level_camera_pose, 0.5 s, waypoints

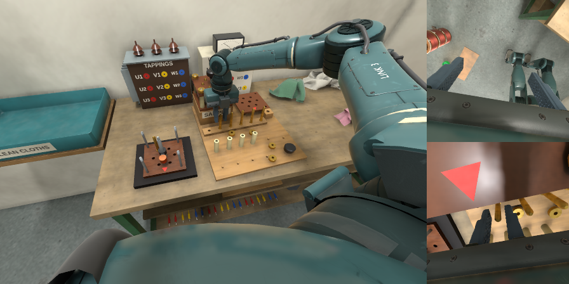R 27 433 518, 0 100 0, 96 0 28, 24. L -468 200 1, 0 100 0, 87 0 50, 110. Base. Head -30 48. Camera 513, 0 74 67, 100 0 0
R507608379500600500596500528024 L383550250500600500587500550110 B500500500 E500500

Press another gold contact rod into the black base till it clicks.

R507609380500600500596500528002
